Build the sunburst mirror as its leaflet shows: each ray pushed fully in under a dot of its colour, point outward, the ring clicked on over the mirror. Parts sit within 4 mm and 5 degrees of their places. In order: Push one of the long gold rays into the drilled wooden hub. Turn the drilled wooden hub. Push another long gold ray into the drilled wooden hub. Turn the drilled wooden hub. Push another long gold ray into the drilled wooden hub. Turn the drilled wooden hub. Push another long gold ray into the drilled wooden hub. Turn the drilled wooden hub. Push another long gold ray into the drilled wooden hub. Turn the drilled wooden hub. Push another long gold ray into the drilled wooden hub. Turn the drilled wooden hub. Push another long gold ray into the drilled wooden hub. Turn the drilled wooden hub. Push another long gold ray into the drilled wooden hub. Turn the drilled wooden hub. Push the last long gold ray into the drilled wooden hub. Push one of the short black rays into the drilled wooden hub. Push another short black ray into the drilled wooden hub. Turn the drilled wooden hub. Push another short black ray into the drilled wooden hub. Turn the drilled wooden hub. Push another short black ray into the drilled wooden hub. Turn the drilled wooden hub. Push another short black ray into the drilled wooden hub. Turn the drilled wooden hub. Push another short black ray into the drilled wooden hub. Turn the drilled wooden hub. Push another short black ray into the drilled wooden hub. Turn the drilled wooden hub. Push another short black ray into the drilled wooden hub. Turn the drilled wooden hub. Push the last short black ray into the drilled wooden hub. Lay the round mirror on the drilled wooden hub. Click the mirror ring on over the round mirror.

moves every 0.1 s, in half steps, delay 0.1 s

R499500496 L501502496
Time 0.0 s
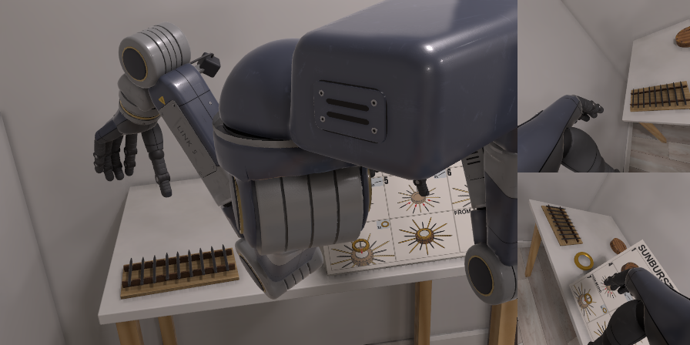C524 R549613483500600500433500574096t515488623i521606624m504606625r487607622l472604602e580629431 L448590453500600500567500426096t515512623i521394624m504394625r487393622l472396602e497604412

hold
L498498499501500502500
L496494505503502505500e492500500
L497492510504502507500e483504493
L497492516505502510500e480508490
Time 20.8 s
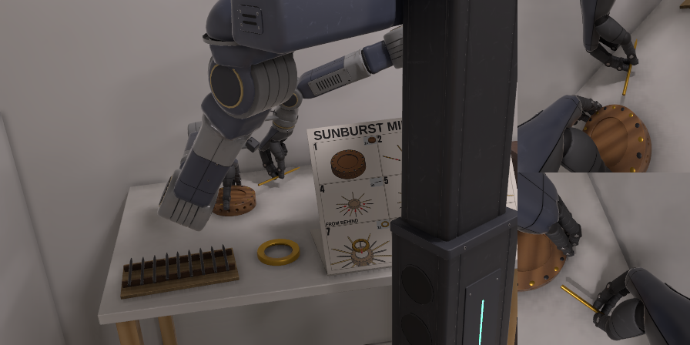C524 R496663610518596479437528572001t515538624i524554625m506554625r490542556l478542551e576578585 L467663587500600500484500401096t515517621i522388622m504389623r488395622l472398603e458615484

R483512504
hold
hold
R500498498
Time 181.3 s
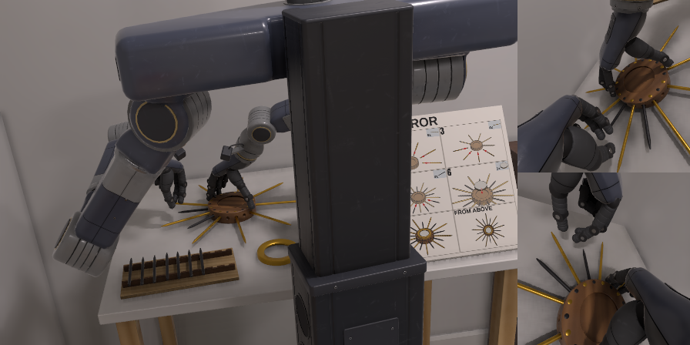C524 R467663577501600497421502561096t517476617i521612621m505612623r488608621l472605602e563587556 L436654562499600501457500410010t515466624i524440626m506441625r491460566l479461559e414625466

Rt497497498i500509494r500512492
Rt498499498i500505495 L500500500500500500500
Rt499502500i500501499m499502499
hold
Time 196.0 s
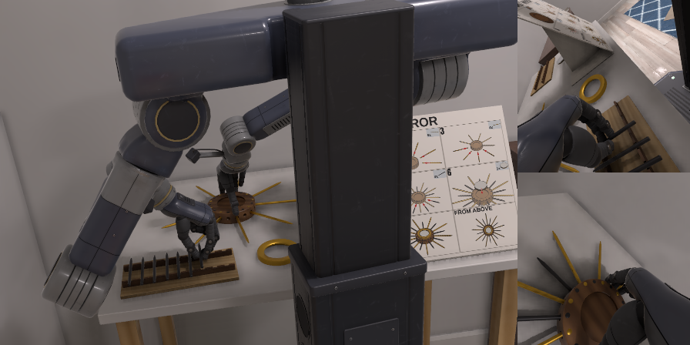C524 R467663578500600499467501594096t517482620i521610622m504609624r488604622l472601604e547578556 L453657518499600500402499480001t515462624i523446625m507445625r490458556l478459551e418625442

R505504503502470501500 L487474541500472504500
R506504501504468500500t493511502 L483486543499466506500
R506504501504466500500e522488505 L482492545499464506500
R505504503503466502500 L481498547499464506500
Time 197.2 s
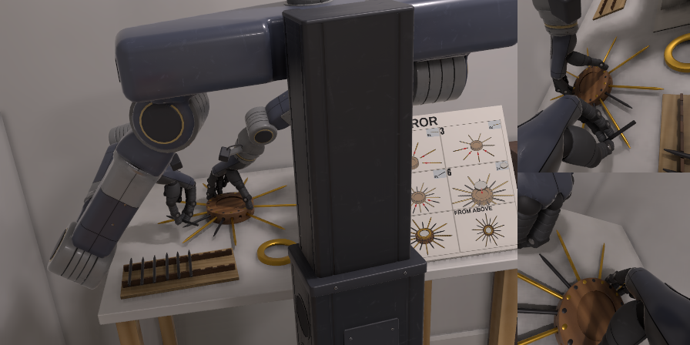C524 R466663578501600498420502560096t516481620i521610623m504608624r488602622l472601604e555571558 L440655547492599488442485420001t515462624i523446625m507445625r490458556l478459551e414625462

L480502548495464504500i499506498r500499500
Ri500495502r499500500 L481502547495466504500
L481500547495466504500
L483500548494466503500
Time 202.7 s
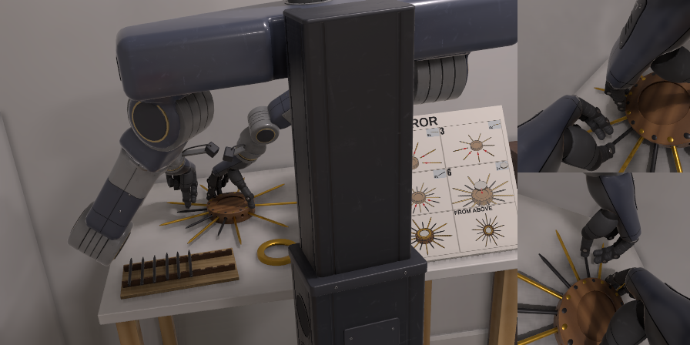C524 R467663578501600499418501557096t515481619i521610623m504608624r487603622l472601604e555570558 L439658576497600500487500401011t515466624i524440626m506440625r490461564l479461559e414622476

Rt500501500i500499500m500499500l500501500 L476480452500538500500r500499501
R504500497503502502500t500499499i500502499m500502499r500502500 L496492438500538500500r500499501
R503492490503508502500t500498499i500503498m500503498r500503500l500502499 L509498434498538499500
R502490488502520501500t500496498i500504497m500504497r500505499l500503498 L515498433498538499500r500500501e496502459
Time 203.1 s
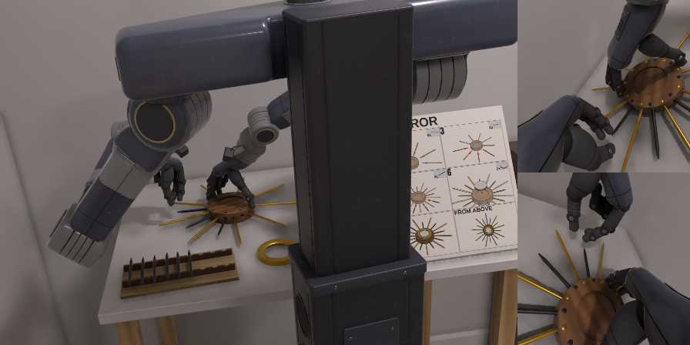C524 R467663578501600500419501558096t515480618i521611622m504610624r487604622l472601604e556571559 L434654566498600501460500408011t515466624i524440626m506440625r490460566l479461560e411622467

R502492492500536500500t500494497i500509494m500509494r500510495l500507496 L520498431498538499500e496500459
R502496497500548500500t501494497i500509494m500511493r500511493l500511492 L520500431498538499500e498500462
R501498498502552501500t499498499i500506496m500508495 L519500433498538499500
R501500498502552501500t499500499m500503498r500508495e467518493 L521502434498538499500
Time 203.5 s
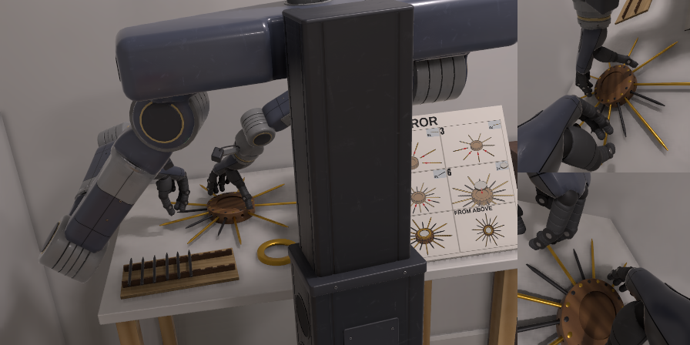C524 R467662577500600500443500582096t516473615i521621615m504621616r487616616l473611598e553575558 L438654550499600502433501426011t515466624i524440626m506440625r490460566l479461560e411622458

R501500498500552500500l500505496 L521502434498538499500
R503502499500546500500i500499500l499504496 L522500432497538501500
R504508497500534500500l499504496 L522500432497536501500
R504508497500520500500m500499500e481510494 L521500434498536499500
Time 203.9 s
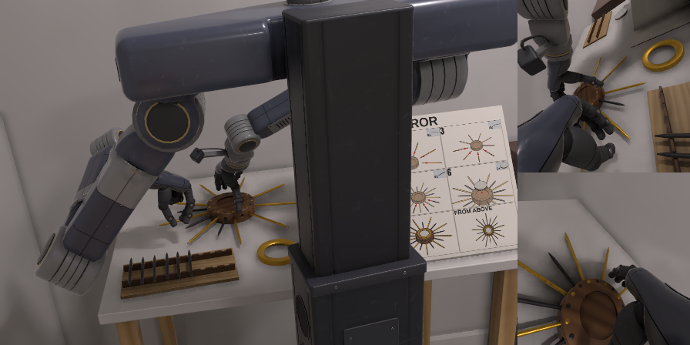C524 R467663577500600500474500596096t515474615i521620615m504621616r487621613l472614595e546578556 L442654535499600502415500447011t515466624i524440626m506440625r490460566l479461560e413623450

R503508499500510500500t500499500e484502496 L521500434497538498500
Rt500504503i500493505m500492505r500492505l500493506 L519500433497538501500
R501500498500502500500t500512508i500489508m500489508r500488508l500489508 L519502433497538501500e493488476
Ri500488507m500489507r500488507l500489508 L519506437497532501500e496490475
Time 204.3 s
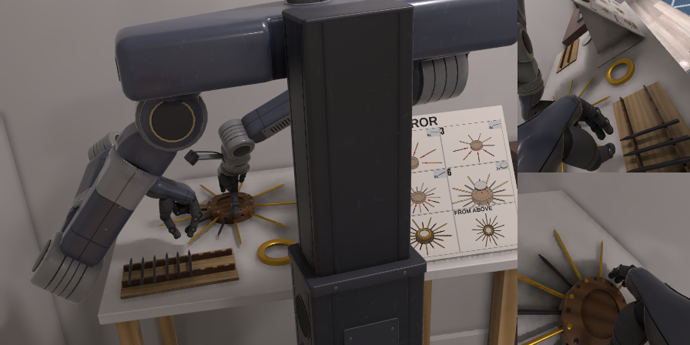C524 R467664577500600500478500598096t515475616i521617618m504617619r487617615l472610598e544579556 L446654523500600501405500470011t515466624i524440626m506440625r490460566l479461560e413621443

R501498498500502500500i500486506m500488505r500488505l500494504 L516510447498520499500
Rt500508503i500494502m500499499r500494502l499500500 L512510461498510499500
Rt501516505i499493503m500500499 L508504482
Rt501524506i499491503m500499499
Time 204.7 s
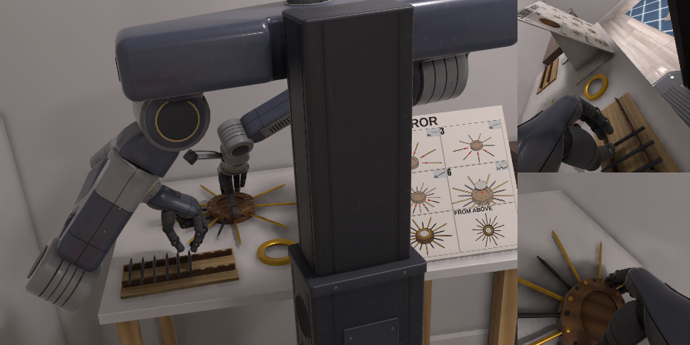C524 R467664577500600500480500598096t515481620i521612622m504611622r487605621l472602604e544579556 L448656513500600500401500484011t515466624i524440626m506440625r490460566l479461560e414621438

Rt501524506i499488504m500496501r500497501
Rm500495501
L502508501
Rr501496501 L501524503
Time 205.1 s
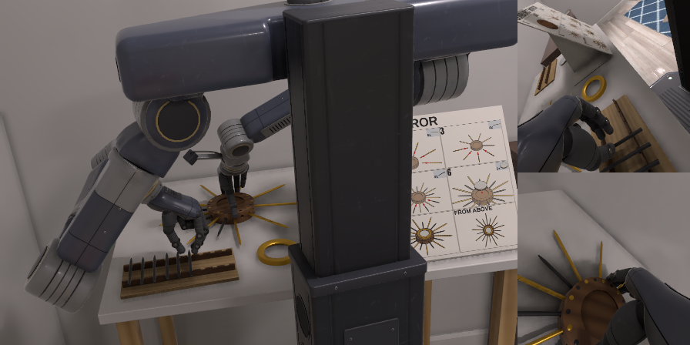C524 R467664577500600500479500598096t515483621i521612621m504612622r487606622l472602604e544579556 L448656513500600500401500484011t515466624i524440626m506440625r490460566l479461560e414621438

Ri500487504 L501534503
L502530501
L503522499
L503514499
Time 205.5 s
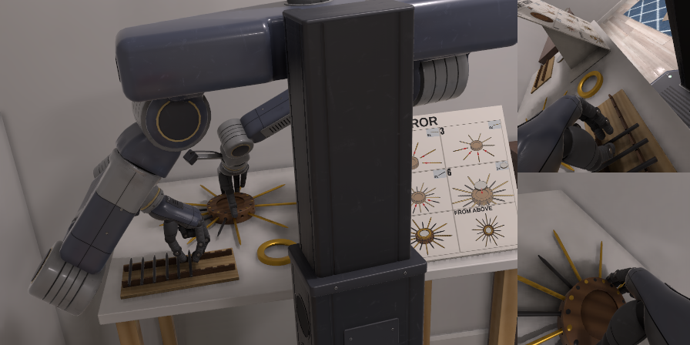C524 R467664577500600500479500598096t515483621i521612621m504611622r487606622l472602604e544579556 L448663513500600500401500484011t515466624i524440626m506440625r490460566l479461560e416622438

L503508499
hold
Rt500521505
Lt500497500i500505500m500504500
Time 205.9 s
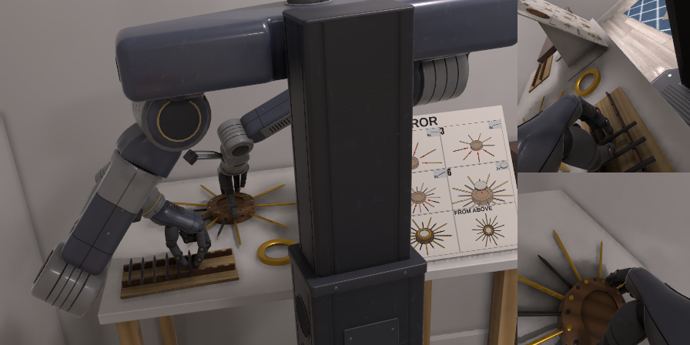C524 R467664577500600500479500598096t515483621i521612621m504611622r487606622l472602604e544579556 L449664513500600500401500484011t515466624i524440626m506440625r490460566l479461560e416622438

Lt500495500i500507500m500505500
Lt500495500i500507499m500505500
Lt500495500i500506499m500506500
Lt500497499i499503499m500502499
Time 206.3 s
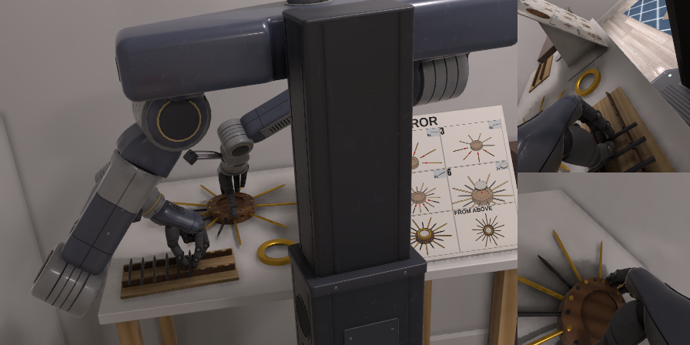C524 R467664577500600500479500598096t515482621i521612621m504611622r487605622l472602603e544579555 L449664513500600500401500484003t515464625i524446626m507445626r490460566l479461560e416622438

Lt501492497i499505498m500503498r500500498l500500499
Lt502486494i498506497m499505496r500500497l500500497
Li498507497
Lt501486495m499506497r500500497
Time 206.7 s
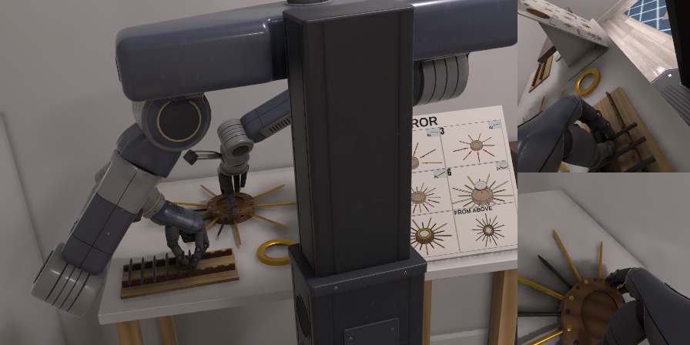C524 R467664577500600500479500598096t515482621i521612621m504611622r487605622l472602603e544579555 L449664513500600500401500484001t515462624i524446625m506446625r490460564l479461557e416622438

Lr500500497l501499498
Ll501499498
Lt502487496r500500497l501499498
Lr500500497l500500498
Rt499521505i500489504
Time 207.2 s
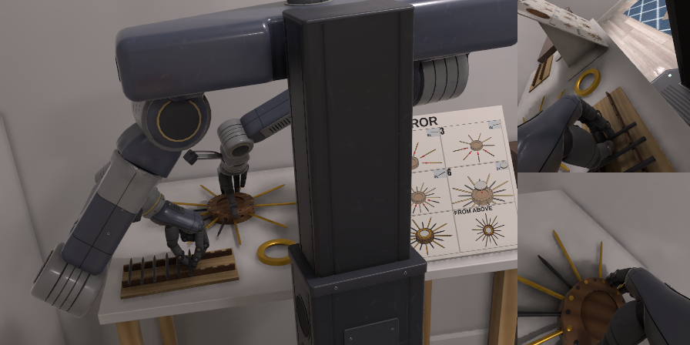C524 R467664577500600500479500598096t515482621i521612621m504611622r487605622l472602603e544579555 L449664513500600500401500484001t515462624i524446626m506446625r491460560l479460555e416622438

R502502501500494500500 L501492498r499499497l500500498
R502502501500488500500 L502484501
R503500504502482501500 L498468512499498502500
R503502504500476500500 L493456526501492503500r500499499l500499499
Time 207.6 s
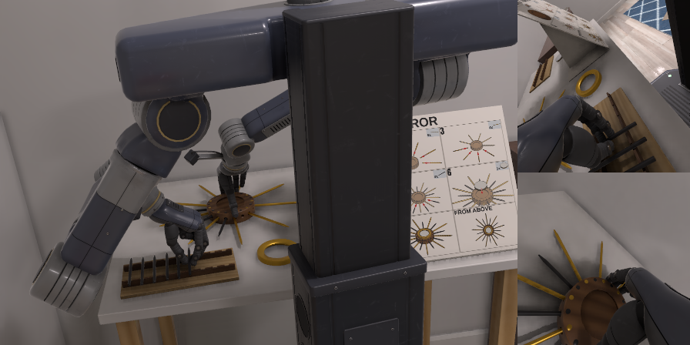C524 R467664577500600500472500596096t515483621i521612621m504611622r487605622l472602603e546578556 L448660515500600500401500483001t515462624i524446626m506446625r490459557l479460552e415622439

R502502505500472500500 L488462537500480504500
R500500504500468500500e518490505 L487478543499470506500
R503500504500466500500 L487490548499466506500r500498499l500499499
R503502504502464501500 L486494550499466506500
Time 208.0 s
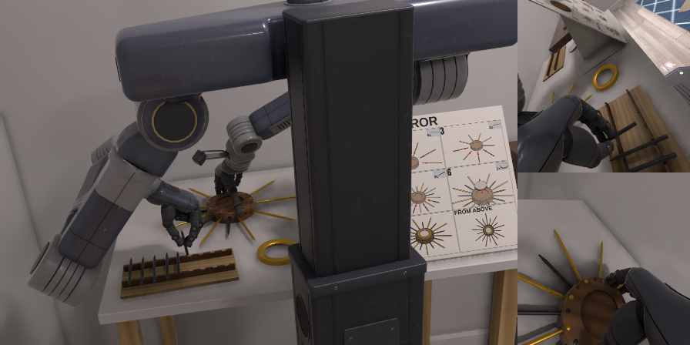C524 R467664578500600500451500587096t515483621i521612621m504611622r487606622l472602603e550576557 L445655524496600498407496464001t515462624i524446626m506446625r490458556l478458552e413622445

R502500505502464501500 L484496549499464506500
R502500505500466500500e511488504 L484500549497464505500
R503500506500468500500 L484502549497466505500
R502500505500468500500t497520505i501488504m500495501r500495501 L485500551496466507500
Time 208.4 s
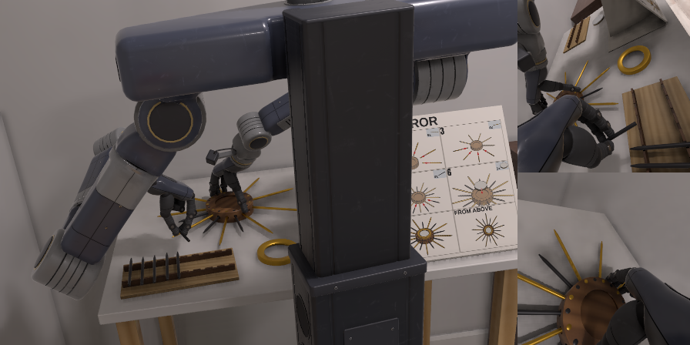C524 R466664579501600500433500574096t515483621i521612621m504611622r487605622l472602603e554574558 L441655533494600495418492443001t515462624i524446626m506446625r490457556l478458551e412623452

R500500504501470503500 L485500551496464507500
R501502503501474503500 L484502549497464505500e492492535
R503502502500480500500 L484502549497466505500
R502500501500484500500 L484500549497466505500
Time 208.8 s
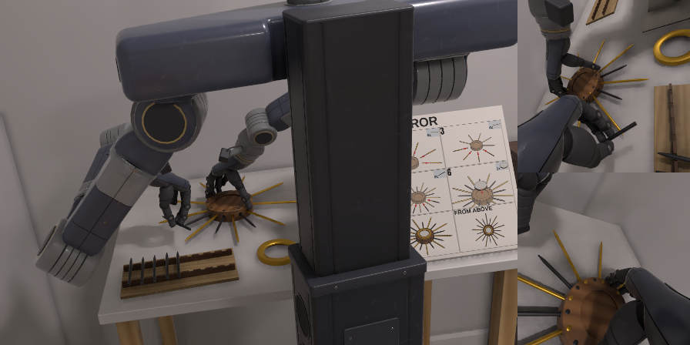C524 R466664580500600500418500558096t515482621i522611622m504611622r487605622l472602603e555572558 L437655546492599488439486422001t515462624i524446626m506446625r490457556l478458551e410621460

R502500501 L483500550497466505500
Re496494500 L483500550495466504500
L484502549495464504500
L484502549495464504500
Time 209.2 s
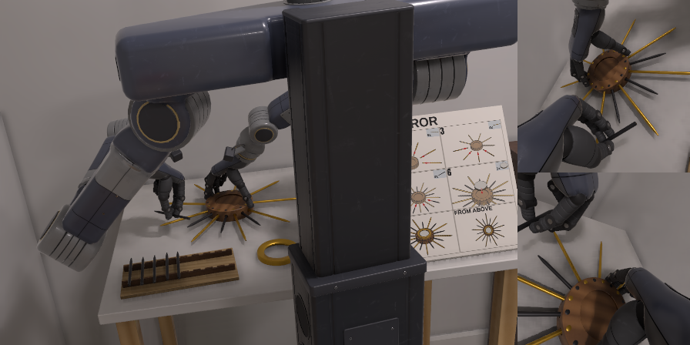C524 R466664581500600500416500555096t514482621i522611622m504611623r487605622l472602603e555571558 L433656556492598483459481411001t515462624i524446626m506446625r490457556l478458551e409619470

Ri499490504r501496501 L485502551495466502500
L485502551495466502500
L491506550496464503500
L495510550496464503500e503484552
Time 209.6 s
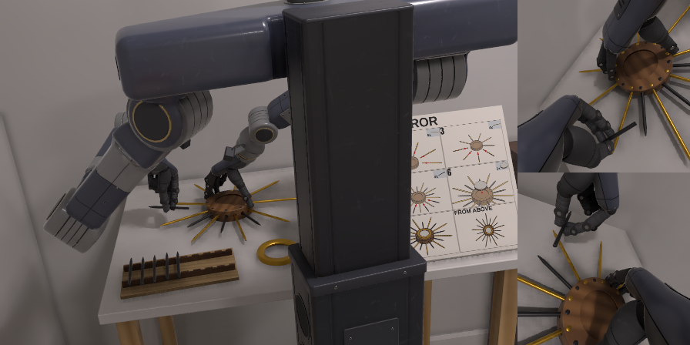C524 R466664581500600500416500555096t514482621i522612622m504611623r487605622l472602603e555571558 L430657567497597476484476404001t515462624i524446626m506446625r490457556l478458551e410616481

R503502499 L504516546495468502500
L514522540495470502500
L524526527497480501500
L526524515
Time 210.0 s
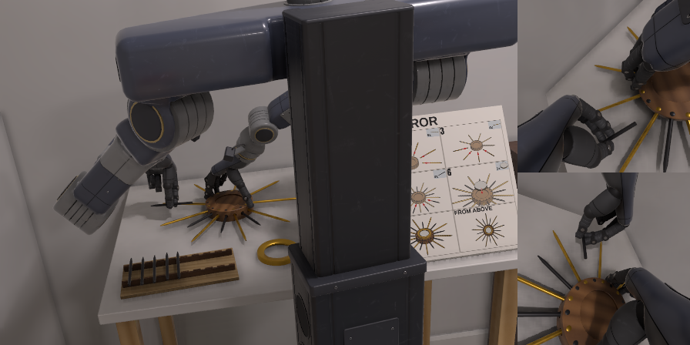C524 R466664581500600500416500555096t514482621i522612622m504611623r487605622l472602603e555571558 L432661576502596472508472404001t515462624i524446626m506446625r490457556l478458551e412614491

Rt499521505i500490503 L518514505
hold
hold
hold
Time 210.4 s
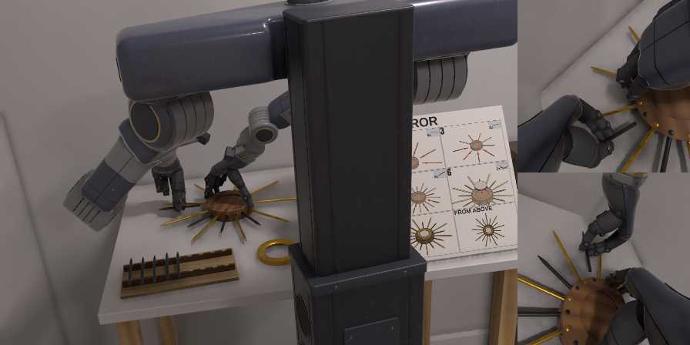C524 R466664581500600500416500555096t515482621i522611622m504611623r487605622l472602603e555571558 L434664578502596472509472404001t515462624i524446626m506446625r490457556l478458551e414615492

hold
L504502497508500502500
L505506498515498502500
L505508498520496502500
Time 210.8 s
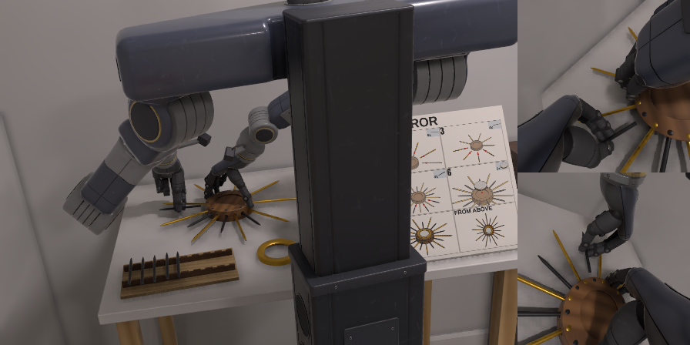C524 R466664581500600500416500555096t515482621i522611622m504611623r487605622l472602603e555571558 L435665578502597478509478403001t515462624i524446626m506446625r490457556l478458551e414617489

L506506497523498504500
L508504493525498505500
L508502493523498504500
L510502494520498502500
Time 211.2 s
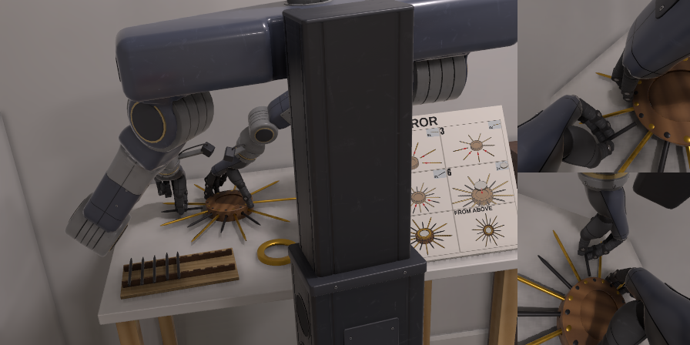C524 R466664581500600500416500555096t515482621i522611622m504611623r487605622l472602603e555571558 L436666578499600495512495401001t515462624i524446626m506446625r490457556l478458551e417624479

L511500497511498501500e506508485
L512500500
L511498501
L513498501
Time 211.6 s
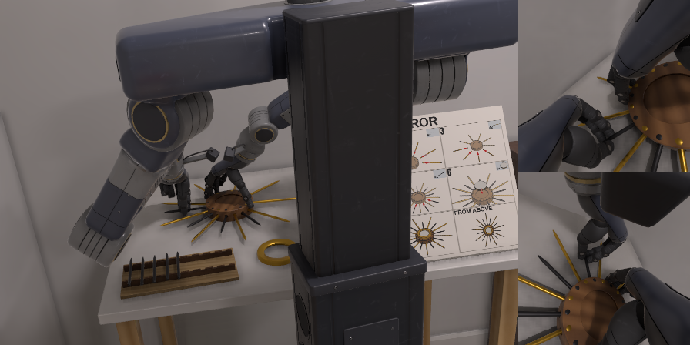C524 R466664581500600500416500555096t515482621i522611622m504611623r487605622l472602603e555571558 L438666578499600500513500401001t515462624i524446626m506446625r490457556l478458551e418625477

L514498499
L514500499
Rt500520505i499491503r500495501 L512500500
L512500500
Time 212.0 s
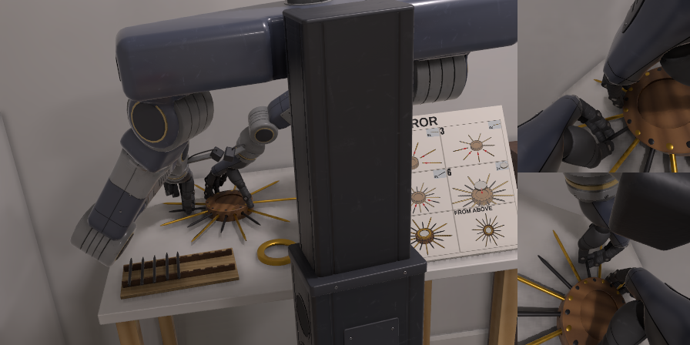C524 R466664581500600500416500555096t515482621i521611622m504611623r487605622l472602603e555571558 L441666578499600500513500401001t515462624i524446626m506446625r490457556l478458551e419626478

L512498500
L514498499
L514498499
L513500501
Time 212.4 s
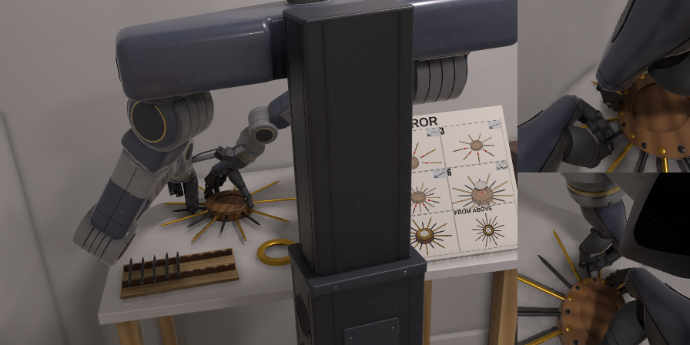C524 R466664581500600500416500554096t515482621i521611621m504611623r487605622l472602603e555571558 L444666578499600500513500401001t515462624i524446626m506446625r490457556l478458551e420626479

L512500500
L507498499
hold
hold
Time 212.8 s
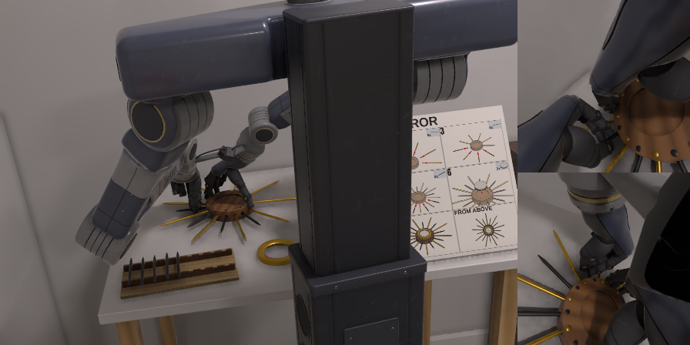C524 R466664581500600500416500554096t515482621i521611621m504611623r487605622l472602603e555571558 L445666578499600500513500401001t515462624i524446626m506446625r490457556l478458551e420626480

R503500499500500500500
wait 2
Rt498520505r501495501
hold
Lt501487495
L504498497
hold
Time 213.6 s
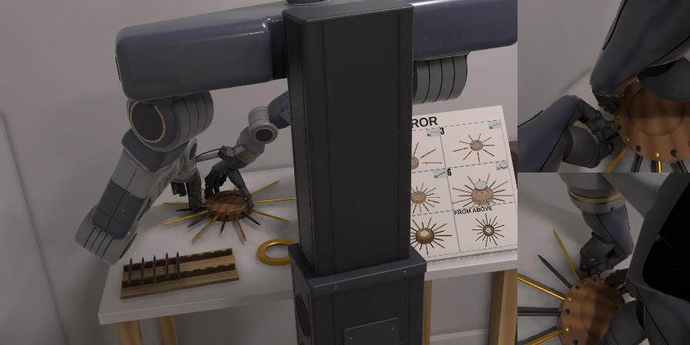C524 R466664581500600500416500554096t515482621i521611621m504611623r487604622l472602603e555571558 L445666578499600500513500401001t514462624i524446626m506446625r490457556l478458551e420626480

hold
L503498499t501490497i499506498m500504498
Lt500497499i500502499m500501499
Lt500501500i500499500m500499500
Lt500502500i500498500m500498500
Lt500503500i500497500m500497500
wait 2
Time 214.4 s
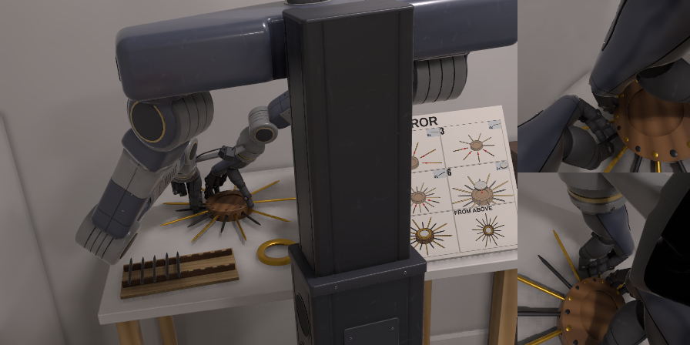C524 R466664581500600500416500554096t515482621i521611621m504611623r487604622l472602603e555571558 L445666578499600500512500401007t514465624i524444626m506443625r490457556l478458551e420626480

Lt501500500i500497500m500498500r500502504l501502502
L501498498l500501503
L501490498r500502507l500501504
L499482497500502500500r500500504l500501503
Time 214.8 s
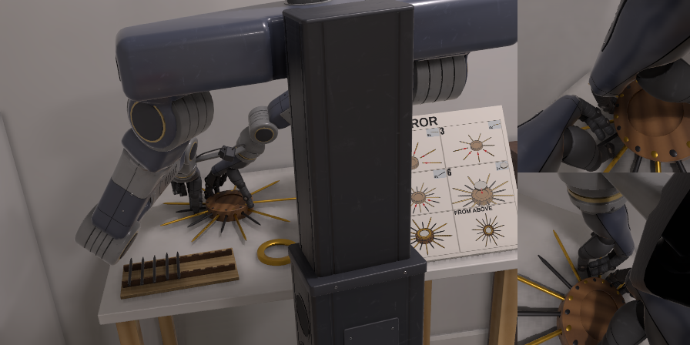C524 R466664581500600500416500554096t515482621i521611621m504611623r487604622l472602603e555571558 L445666578499600500512500401010t515466624i524441626m506441625r490459559l478459553e420626480

L483472493500508500500r500500504l501503504
L466464483500516500500l501502503
Rt497519505i500492503 L464464471500526500500r500500502l501500504
Rt498514504i500494502m500497501r501496501l500501500 L474468460500534500500r500500502l500500502e465482464
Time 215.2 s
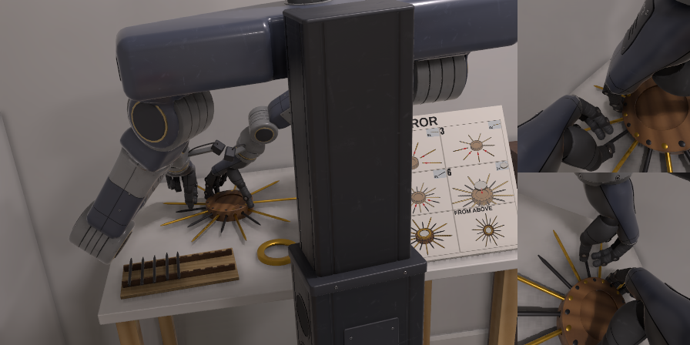C524 R466664581500600499416500554096t515482621i521611621m504611623r487604622l472602603e555571558 L440659576499600500504500400010t515465624i524440626m506440625r490459564l479462557e416624476

Rt499505502i500498501m500499501r500499500 L485476453500538500500e468484459
R501498498t500499500i500501500m500501500r500501500 L491484447500538500500r500501501l500500501
R502492497500506500500t500498499i500502499m500502499r500502500l500501499 L500490443498536499500
R503488495500514500500t500497498i500503498m500504497r500504499l500502499 L504494443498536499500
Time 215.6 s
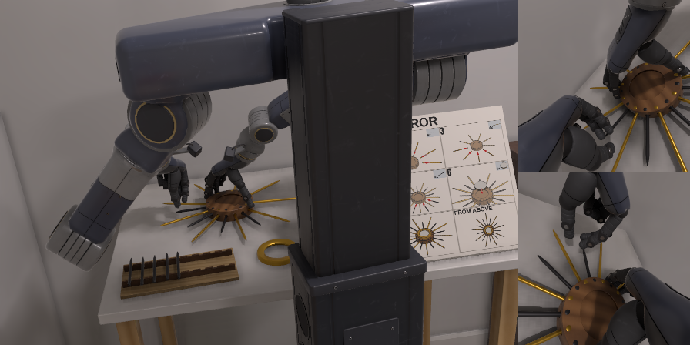C524 R466663581500600500417501556096t515480620i522613621m504612622r487606621l472603603e555571558 L437655564499600501473500404010t515465624i524440626m506440625r490460566l479461560e411622466

R503490495500528500500t500496497i500504497m500504496r500504498l500504498 L507496442498538499500
R503494495500542500500t500493495i500508494m500509493r500514491l500512491 L507498442498538499500
R500498496502550501500t501494495i500506495m500506496e480516496 L507498442500538500500e490488465
R499498497502552501500t499497497 L507498442500538500500
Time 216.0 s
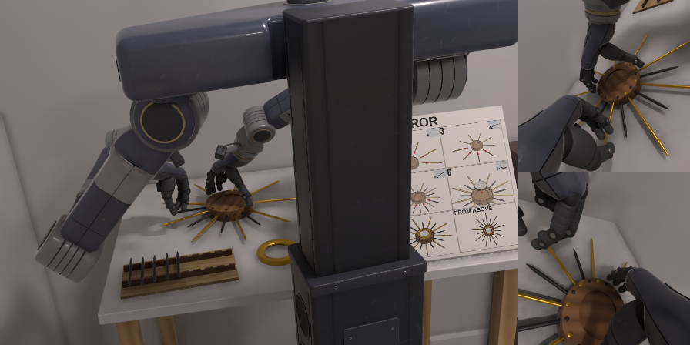C524 R466662580500600499433501574096t515475617i522618617m504619617r487615617l472609599e553573558 L438654553500600501450500414010t515465624i524440626m506440625r490460566l479461560e409620457

R501500498500552500500t500499499i500501499 L507500442498538499500
R503500499500550500500l500504497e465510492 L509500443498538499500
R503504499500538500500t501500500 L509498443497536501500
R501508498500524500500l499504496 L509498443497536501500
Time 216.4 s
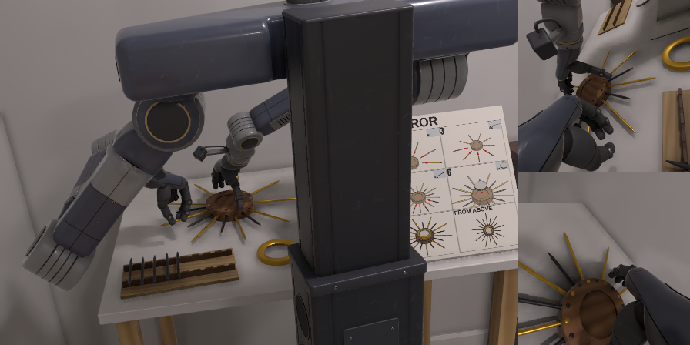C524 R466662580500600500467500594096t515473615i522621615m504621616r487621612l472615594e546576557 L439654539500600501425500434010t515465624i524440626m506440625r490460566l479461560e408619450

R501508498500512500500l499502498 L509498443500538500500
R503506499500506500500t500503502i499496503m500496503r500497503l500496504 L509498443500538500500
R503502499t500512507i499488508m500488508r500489508l500490508 L507498442498538499500
R501500498500502500500i500487508r500488508l500490508 L507500442498538499500e490482481
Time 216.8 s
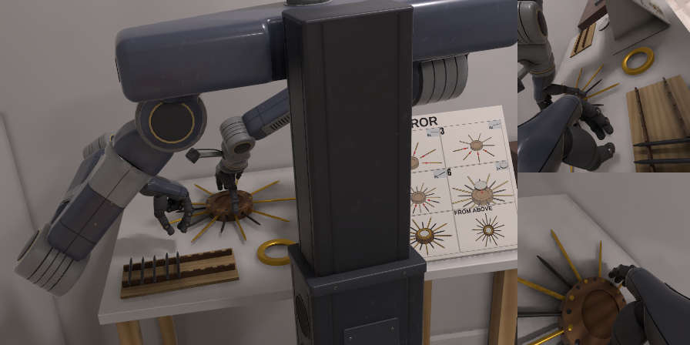C524 R466664580500600500474500596096t515476617i521617618m504617619r487618615l472613596e544577556 L441654527500600501409500458010t515465624i524440626m506440625r490460566l479461560e408617444

Ri500486507m500488506r500487506l500490507 L509500443498536499500
R502500497500502500500t500503502i500496502m500499500l500495503 L508502445499534502500
Rt500500499i500495502m500499499 L508506449499524502500
Rt500508501i500492502m500498499 L508510456498514499500
